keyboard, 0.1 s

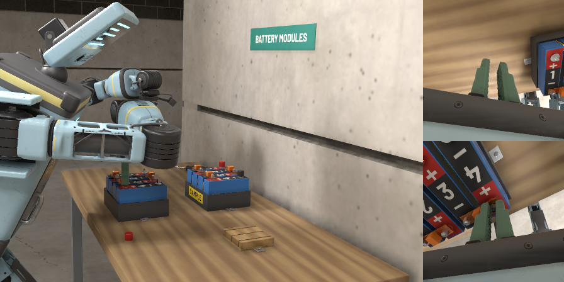R -250 374 1413, 0 100 0, 12 0 -99, 9. L -221 297 1731, -1 100 0, -2 0 -100, 13. Base. Camera 495, 0 17 98, 100 -3 0

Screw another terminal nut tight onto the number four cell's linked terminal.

R> s1 e13 x9
